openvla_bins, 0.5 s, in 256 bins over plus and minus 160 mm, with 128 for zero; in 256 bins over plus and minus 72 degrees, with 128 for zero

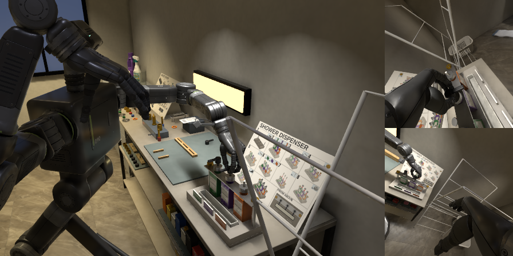R -157 -28 582, 3 93 37, 97 -11 22, 96, tips 15 -12 123, 21 106 124, 4 106 125, -13 107 122, -28 104 102. L 139 152 1066, 2 94 33, -57 -26 78, 15, tips 15 -32 123, 24 -60 124, 6 -63 124, -10 -43 56, -22 -42 51. Base. Camera 736, -2 -93 -37

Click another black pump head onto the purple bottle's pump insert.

131 129 128 128 128 128 255 128 128 128 128 128 128 128 128 128 128 128 128 128 128 128 129 113 121 128 128 128 0 128 128 128 128 128 128 128 128 128 128 128 128 128 128 128 128 128 128
